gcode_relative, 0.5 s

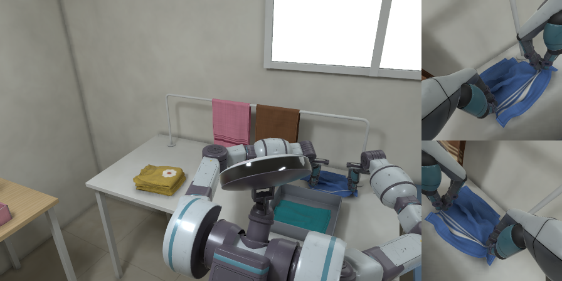R 967 -207 844, -6 3 -100, 94 33 -5, 0, tips 20 49 154, 30 65 155, 6 64 154. L 940 -23 843, -5 -5 -100, -100 3 5, 0, tips 21 -50 154, 30 -62 155, 6 -58 153. Base. Camera -554 -242 1816, 78 43 -44, 46 -88 -4

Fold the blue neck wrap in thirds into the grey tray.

T1 G91 G1 X-0.4 Y0.6 Z3.5
T2 G91 G1 X-0.4 Y0.2 Z3.3
T2 M100 (thumb) -2.7 17.4 5.2
T2 M100 (index) 2.0 -15.2 4.6
T2 M100 (middle) -1.2 -8.5 2.3
